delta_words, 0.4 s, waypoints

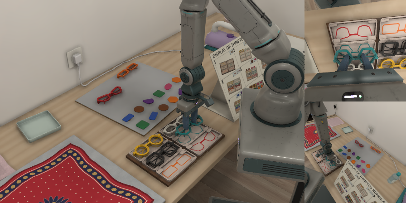R 126 872 1045, 1 100 0, -68 0 -73, 38. Base. Camera 1719, -1 59 81, 100 2 0

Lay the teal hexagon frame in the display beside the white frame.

R right 2 down 7 near 2 tipaway 0 close 10 B500500500
